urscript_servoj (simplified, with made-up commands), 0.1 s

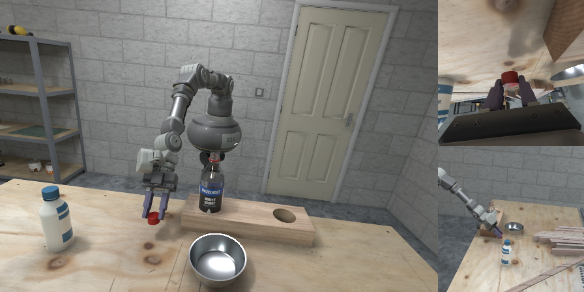R joints 62 77 13 57 22 5 -42, 498 -628 75, 51 -47 -72, 68 73 0, 34. Torso joints 318. Camera 986 -848 484, -70 63 -34, 65 76 9
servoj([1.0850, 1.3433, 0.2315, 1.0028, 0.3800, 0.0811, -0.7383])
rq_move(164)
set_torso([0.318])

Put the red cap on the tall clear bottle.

servoj([1.0601, 1.1712, 0.2030, 1.1766, 0.3977, 0.0725, -0.6964])
rq_move(190)
